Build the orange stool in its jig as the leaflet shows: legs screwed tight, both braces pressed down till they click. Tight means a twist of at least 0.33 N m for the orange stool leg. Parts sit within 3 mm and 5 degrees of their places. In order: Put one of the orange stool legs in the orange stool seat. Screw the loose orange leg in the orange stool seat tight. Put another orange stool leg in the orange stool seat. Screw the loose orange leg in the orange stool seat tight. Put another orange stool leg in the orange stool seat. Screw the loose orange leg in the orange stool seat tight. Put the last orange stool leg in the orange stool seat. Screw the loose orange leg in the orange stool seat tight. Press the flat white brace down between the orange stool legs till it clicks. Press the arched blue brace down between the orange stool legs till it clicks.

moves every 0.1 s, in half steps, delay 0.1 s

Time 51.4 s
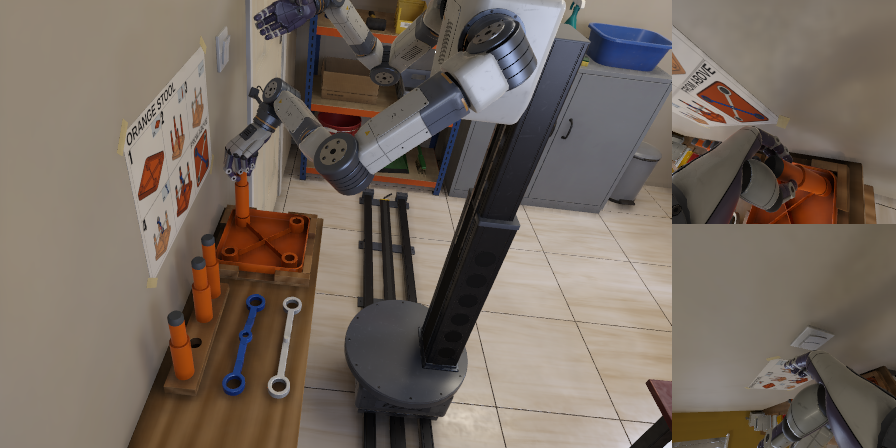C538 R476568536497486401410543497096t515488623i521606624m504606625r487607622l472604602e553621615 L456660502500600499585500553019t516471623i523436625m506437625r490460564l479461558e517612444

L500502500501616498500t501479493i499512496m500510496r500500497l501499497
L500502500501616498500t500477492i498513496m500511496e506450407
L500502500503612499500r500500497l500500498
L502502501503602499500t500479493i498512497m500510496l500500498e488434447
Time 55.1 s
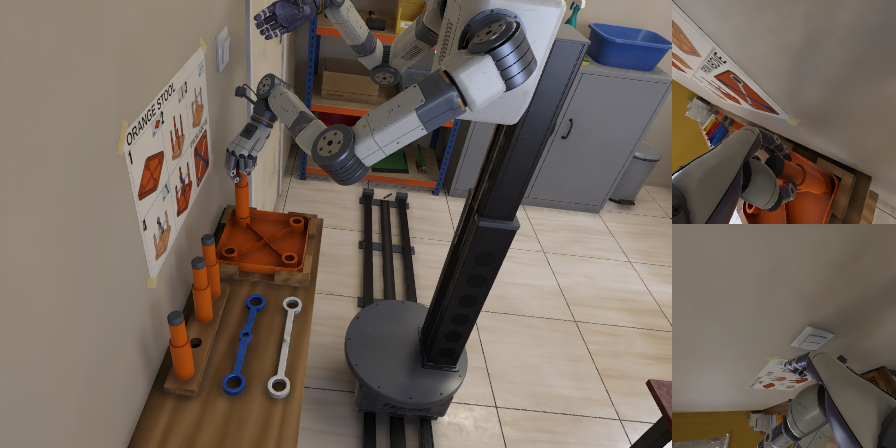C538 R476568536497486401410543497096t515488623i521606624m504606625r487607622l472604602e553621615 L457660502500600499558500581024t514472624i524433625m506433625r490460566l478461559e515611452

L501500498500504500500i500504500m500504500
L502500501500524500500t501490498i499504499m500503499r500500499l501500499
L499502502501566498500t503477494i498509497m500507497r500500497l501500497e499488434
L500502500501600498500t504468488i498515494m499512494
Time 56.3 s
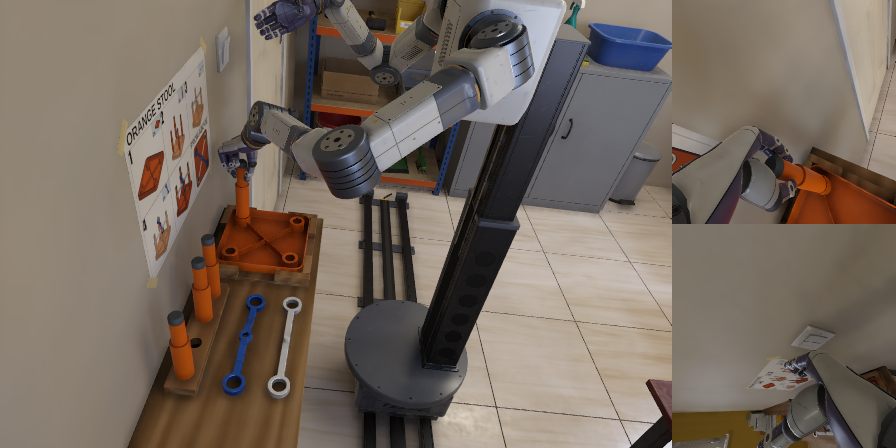C538 R476568536497486401410543497096t515488623i521606624m504606625r487607622l472604602e553621615 L456660502500600499575499434018t515470624i524436625m506437624r490460559l479460553e515593417

L500502500501568498500t501487496i498509497m500506498r500499498l500499499
L500502500500550500500l500499499
L500502500502526501500r500499499e494492506
Lt500486496r500498499
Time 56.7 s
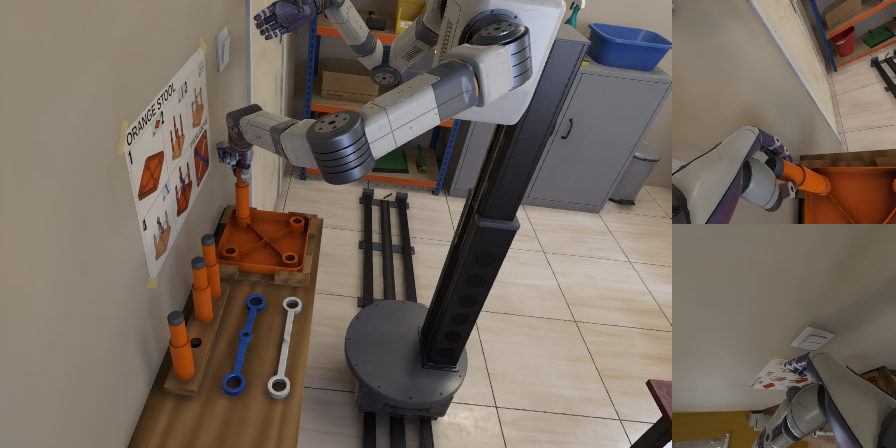C538 R476568536497486401410543497096t515488623i521606624m504606625r487607622l472604602e553621615 L456660502500600499542499409019t515471624i523436625m506437624r490459557l478459551e512587417

Lt500484495i499510497
Lm500507497
Lt500488497i499507498m500505498
L500502500498496499500t500497499i499502499m500502499
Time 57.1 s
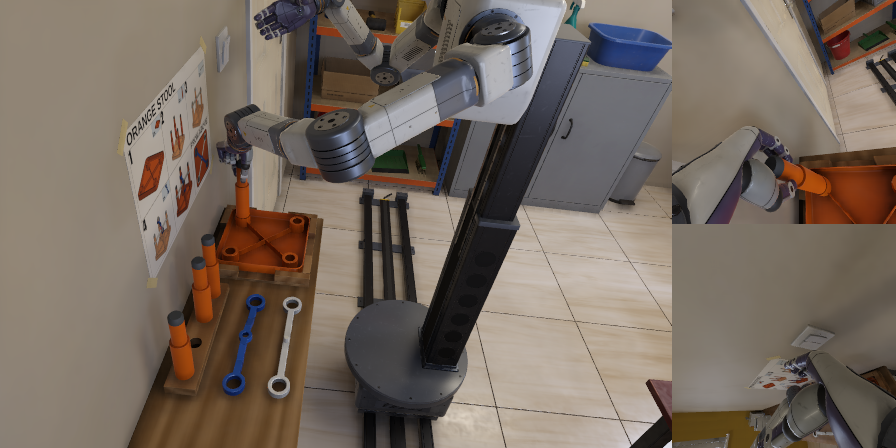C538 R476568536497486401410543497096t515488623i521606624m504606625r487607622l472604602e554621615 L456660502500600500541500409019t515470624i524436625m506437624r490457556l478459551e512587418

L502502501498488499500t500501500i500499500m500499500r500501500
L503502499500466500500t500503500i500497500m500497500e507508492
L501502498500446500500t501505500i500494500m500494500r500501501
L500500500500436500500t501506500i500494500m500493500r500502503l501502503
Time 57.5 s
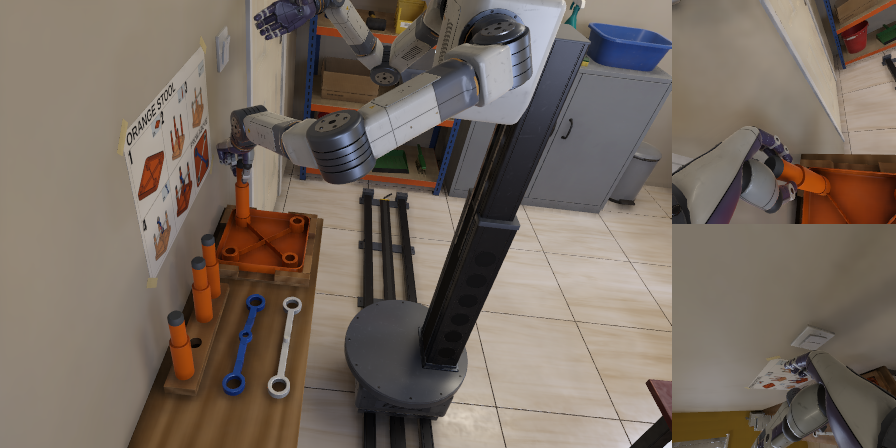C538 R476568536497486401410543497096t515488623i521606624m504606625r487607622l472604602e554621615 L457660502500600499555499417024t514473624i524433625m506434625r490458556l478459551e512587417

L500498500500426500500t501504500i500496500m501494500r500501506l500502505
L499498502499414502500i500499500m501497500r500501504l500501504
L499498502499404502500m500500501r500500503l500500502
L499498504499392502500t500500501r500500502l500500502
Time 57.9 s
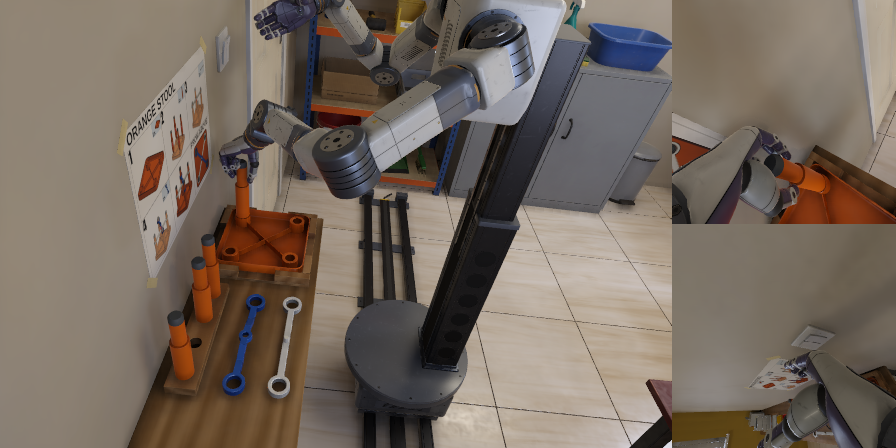C538 R476568536497486401410543497096t515488623i521606624m504606625r487607622l472604602e553621615 L457660502501600499591499458034t515478624i524428625m506428625r491460561l478460556e515594418

L499498502499388502500
L499500502499386502500r500500502e489542594
L499500502498386499500r500500502l501500502
L501500503498384499500
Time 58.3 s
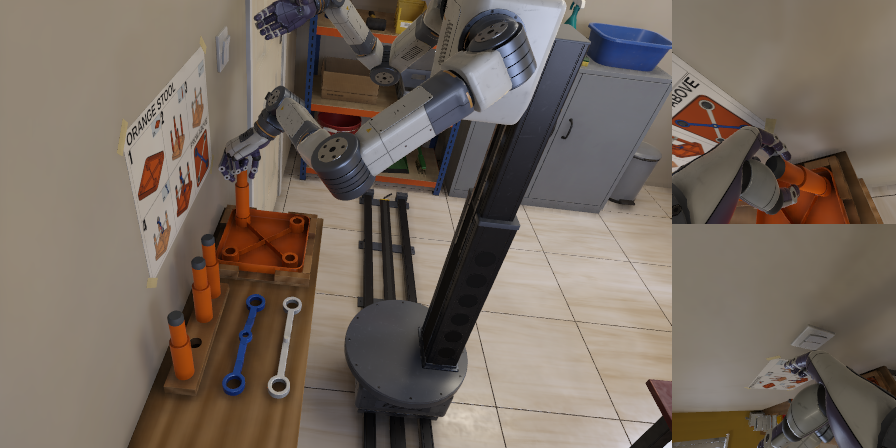C538 R476568536497486401410543497096t515488623i521606624m504606625r487607622l472604602e553621615 L456660502500600501594500535034t515478625i524428625m506429625r491460563l478461557e515605432

L504500501498400499500r499500502
L504500501496442499500l500500501
Lr500500501
hold
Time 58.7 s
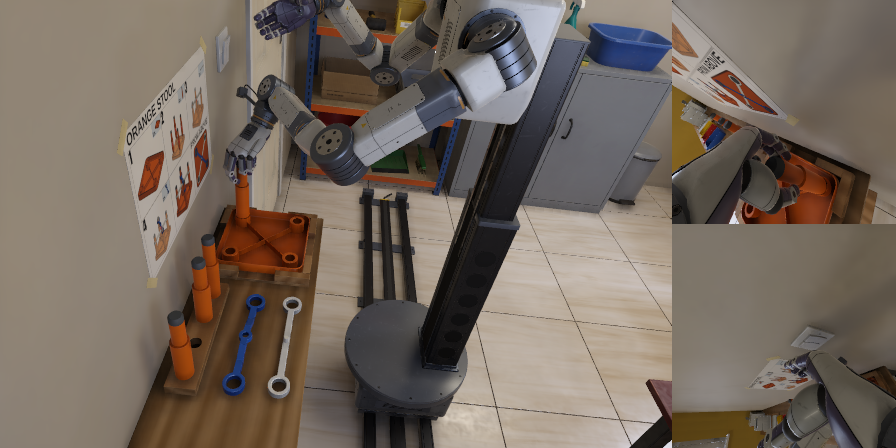C538 R476568536497486401410543497096t515488623i521606624m504606625r487607622l472604602e554621615 L457660502500600500560500580034t515478625i524429625m506429625r490460566l479461559e514610450

hold
L500500500500502500500t500495500i500503500m500504500
Lt500494500i500511500m500510500
L499500502500502500500t500494500m500505500e495494496
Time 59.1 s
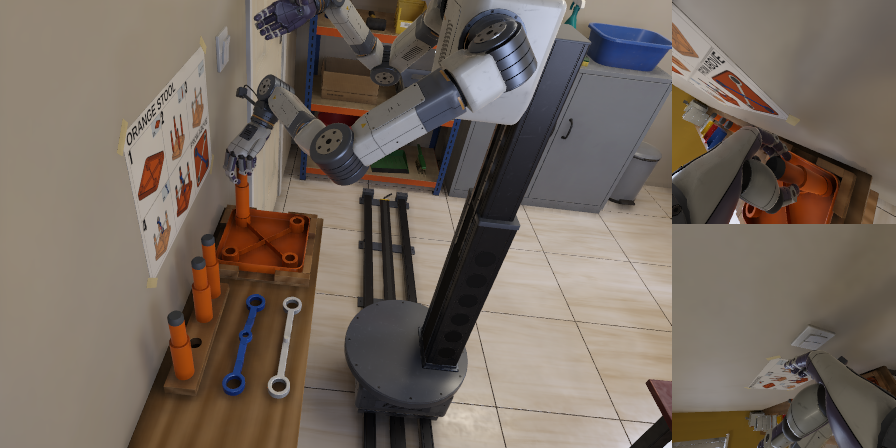C538 R476568536497486401410543497096t515488623i521606624m504606625r487607622l472604602e553621615 L457660502500600500561500580029t515475625i524430625m506431626r490460566l479461559e514610451

L499502502500502500500t500497500i500505500m500506500
L500500500500504500500t500493498i499502499m500503499
L502502501500510500500t502481494i499507497m500508496r500500498l500500498
L500502500501540498500t503472489i498513495m500511494r500500497
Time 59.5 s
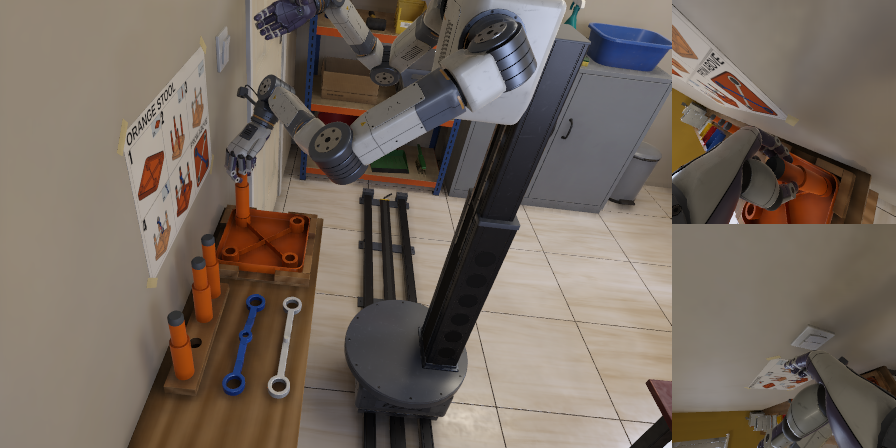C538 R476568536497486401410543497096t515488623i521606624m504606625r487607622l472604602e553621615 L457660502500600499563500578021t515473625i524436626m506437626r490460566l479461559e514609450

L498502499501576498500t502480494i499510497m500508497l501500497
L498502499502596501500i498511497m500508497r500500497e504476406
L500504500502592501500t501478492i498512496m500510496r500500497l501499498
L502504501500560500500t500476491i498513495l501500498
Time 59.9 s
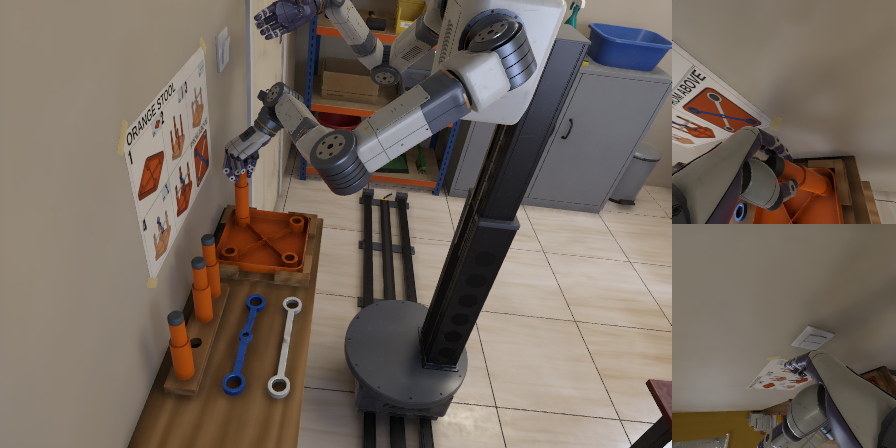C538 R476568536497486401410543497096t515488623i521606624m504606625r487607622l472604602e553621615 L456660502500600499590500544019t517471624i524436625m506438625r490460562l479461556e514607438

Lt498474490i498515495m500510495r500500497l500500498
L501502504501504498500t495476491m500509496l500500498
Lt494476491r500499497l500500498
Ll500499498
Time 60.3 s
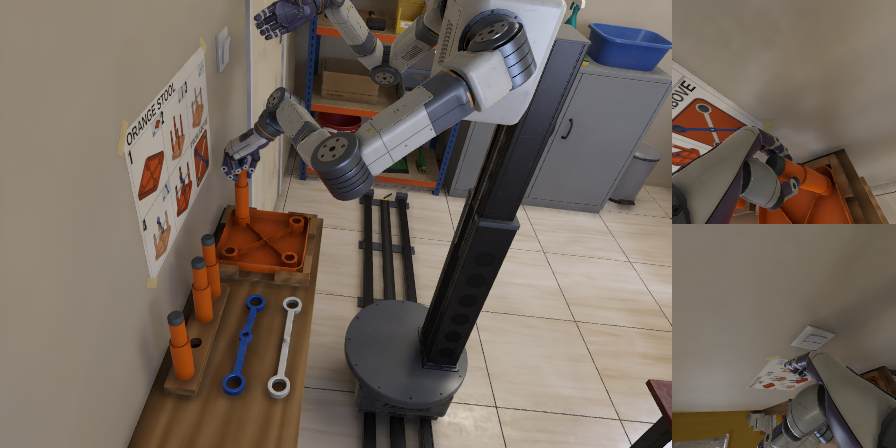C538 R476568536497486401410543497096t515488623i521606624m504606625r487607622l472604602e553621615 L456660502500600499598500519018t521470624i523435625m506439624r491460559l479460554e515604431

L501504503502502501500t494474490i498516495m500510496
L499504502503536499500t494471488i498518494m500512495r499499499l500499499
L499506502501578498500t494470487m500512494r499499499l500499499e505468441
L499506502501572498500t493470487
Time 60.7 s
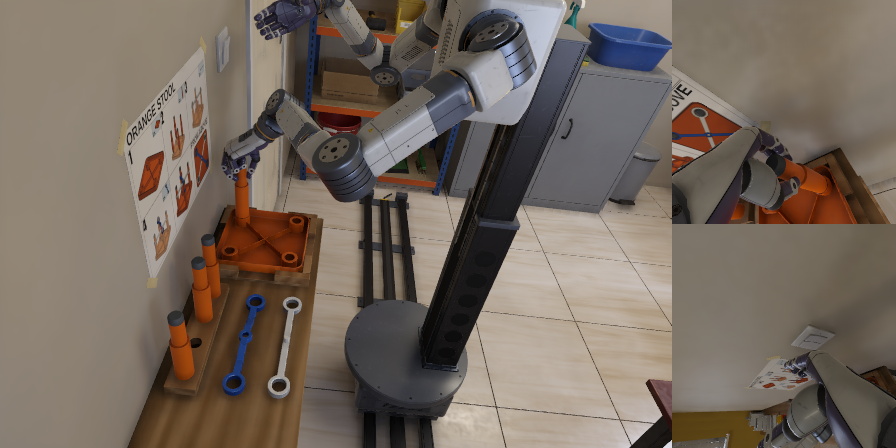C538 R476568536497486401410543497096t515488623i521606624m504606625r487607622l472604602e553621615 L456660502500600499599500510017t521470624i523435625m506439624r490459557l479459552e516603428

L501504503502534501500t490470487m500510495r500499499
Lt487471487i498519493
L502504507501502498500
L502504505501502498500t485471487
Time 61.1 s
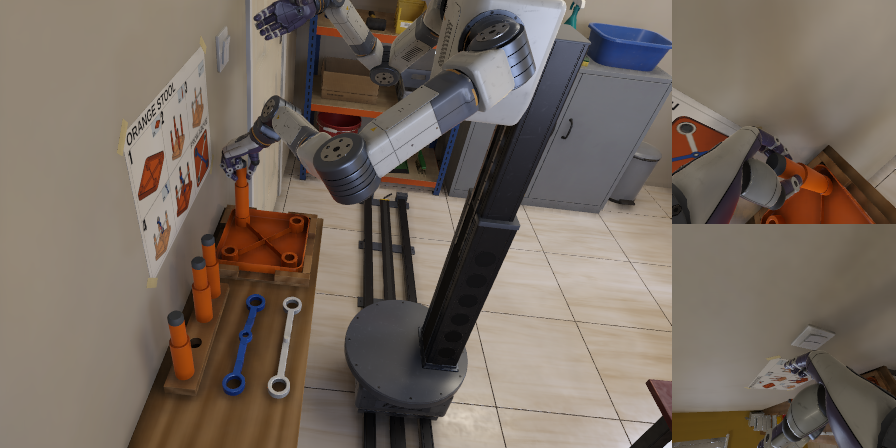C538 R476568536497486401410543497096t515488623i521606624m504606625r487607622l472604602e553621615 L456660501499600499598501479016t525469623i523434625m506441624r490458556l478458551e516599421

hold
L501504504501504498500t484471487
L501504504501534498500
L501506504501574498500e491456470
